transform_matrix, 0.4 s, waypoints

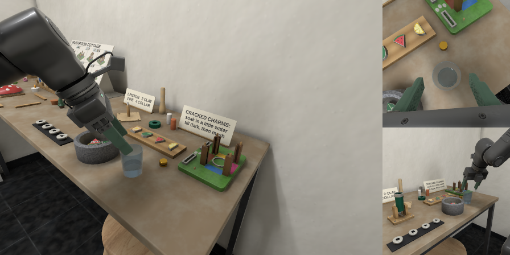R 410 -13 901, 44 -25 -86, -50 -87 0, 72. Base. Camera 192 -328 1114, 77 48 -43, 56 -82 9
matrix: 0.748 -0.498 0.439 0.410 -0.433 -0.867 -0.247 -0.013 0.504 -0.005 -0.864 0.901; gripper: 0.072
base: 0.000 0.000 0.000

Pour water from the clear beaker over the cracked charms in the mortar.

matrix: 0.749 -0.499 0.436 0.427 -0.433 -0.866 -0.248 -0.023 0.502 -0.003 -0.865 0.859
